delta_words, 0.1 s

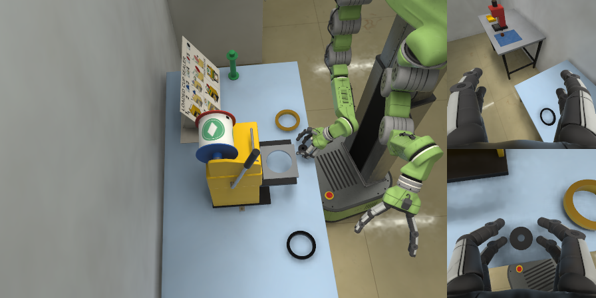R 237 1637 896, -63 77 5, 8 0 100, 54, tips 18 -35 146, 18 35 147, -18 35 146, -18 -35 147. L 364 1136 329, -36 59 -72, -89 0 45, 126, tips 18 74 147, 18 -74 147, -18 -74 147, -18 74 147. Base. Camera 1667, -6 87 48, 100 7 0

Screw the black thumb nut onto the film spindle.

R down 3 tipnear 1 cw 5 tipright 9 open 1t500500500i500499499m500501501r500500500 L right 0m500500500 B500500500
